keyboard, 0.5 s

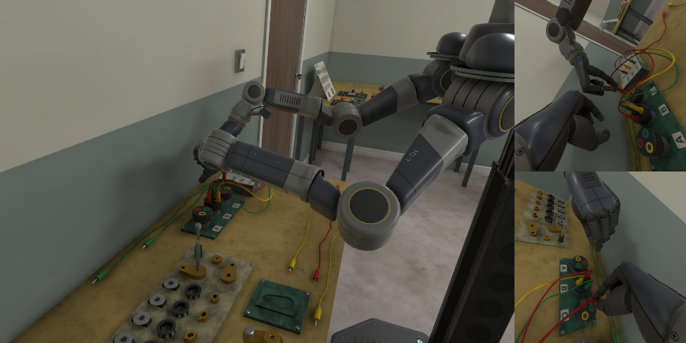R -75 399 919, 4 100 -6, -81 0 -58, 0, tips 14 35 126, 17 51 125, 6 45 65, -10 42 58, -22 41 52. L -117 372 808, -43 82 38, -16 34 -93, 8, tips 15 -31 124, 16 -63 126, 6 -43 74, -10 -40 66, -21 -40 59. Base. Camera 1333, 2 40 91, 100 -6 0

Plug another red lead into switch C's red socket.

R> f5 L> a5 f3 s4 k1 j2 x1
